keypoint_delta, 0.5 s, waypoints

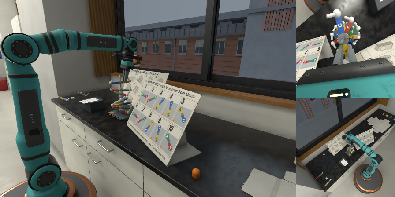R -149 190 1062, -16 98 -8, -45 0 89, 15. Base. Camera 1231, 0 28 96, 100 1 0

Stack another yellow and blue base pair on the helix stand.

R500527499498501506504500496
